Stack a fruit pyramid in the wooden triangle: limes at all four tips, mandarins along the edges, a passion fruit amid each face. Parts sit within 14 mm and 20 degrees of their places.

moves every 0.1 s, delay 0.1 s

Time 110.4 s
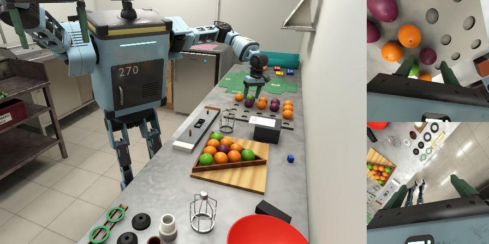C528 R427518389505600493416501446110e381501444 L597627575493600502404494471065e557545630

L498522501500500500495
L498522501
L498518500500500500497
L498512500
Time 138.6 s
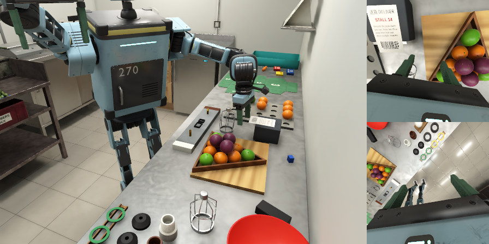C528 R427518389505600493416501446110e381501444 L569615487513599497438506422066e568567565

L544503535500508495500e507493540
L544502535499508495500e505492540
L544502535499508495500
L544503536500508494500
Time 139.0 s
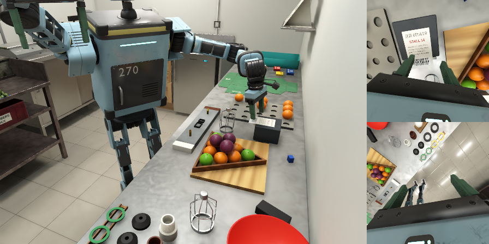C528 R427518389505600493416501446110e381502443 L588616503520598494429510430066e571564582

L544502534500508494500
L544503534499508495500
L543504535499507495500
L542507535499507495500
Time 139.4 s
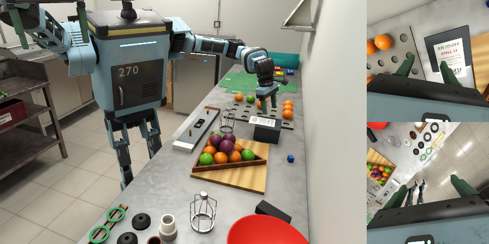C528 R427518389505600493416501446110e381502444 L605617516526596491423515438066e570562593

L542510534500507495500
L543512534500507496500
L541513533499506496500
L535513529499505496500
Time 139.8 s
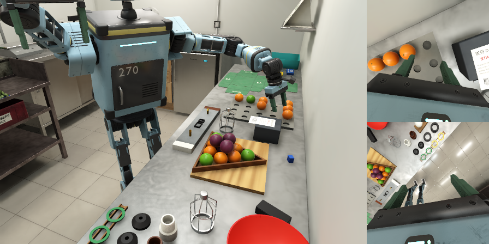C528 R427518389505600493416501446110e381502443 L626622532532594487418520447066e568559604

L528512523500504497500
L520508516
L512505510500501499500
L505503504
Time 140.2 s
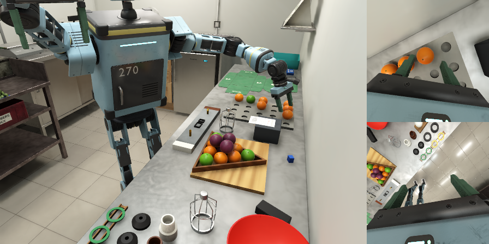C528 R427518389505600493416501446110e381502444 L635625540534593485416522450066e568560605

hold
L500500500
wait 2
L501503500
L503508499500500500497e501500495
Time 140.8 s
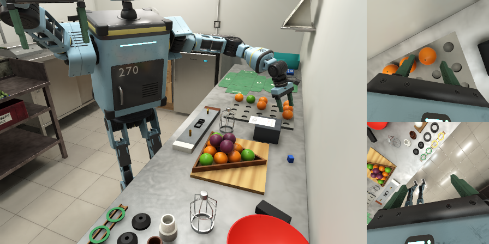C528 R427518389505600493416501446110e381502444 L636626540534593485417523450066e568560605

L506516497
L508520496500500499495
L506522497
L506516497500500500497
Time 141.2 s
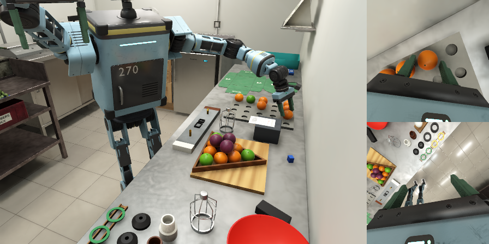C528 R427518389505600493416501446110e381501444 L638633539535593486417523450060e568562602

L505511499
L503507499
L501503500
L501503500500500499492
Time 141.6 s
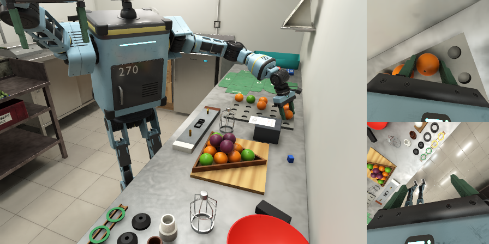C528 R427518389505600493416501446110e381501444 L640637539534593485416523450057e568565598

hold
L501502500500500500492
hold
hold
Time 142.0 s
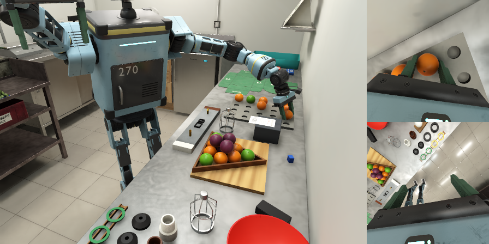C528 R427518389505600493416501446110e381501444 L639637539534593485416522450051e568565598

hold
L502502500500500499492
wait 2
L502496500501500499500
L502488500
L501474500
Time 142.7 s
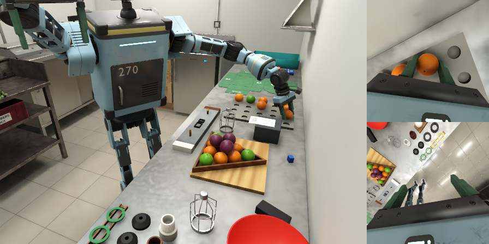C528 R427518389505600493416501446110e381501444 L640636539534593485416523450050e569564599

L498463499
L488461493501501502500
L477466484502502503500
L466476477502502504500
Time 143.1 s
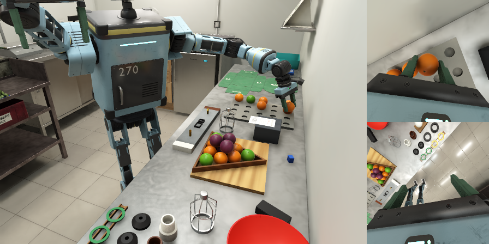C528 R427518389505600493416501446110e381501444 L637621537533593486416522451050e569559602

L459485472502502504500
L455490470502502504500
L454491470502503504500e504499487
L455493470503503505500e504499485
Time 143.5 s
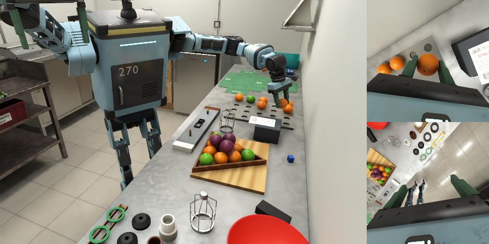C528 R427518389505600493416501446110e381501444 L619615525527595488413519455050e570559599

L455495470503503505500
L454496469502503505500
L455497470502503505500
L454498470503503505500
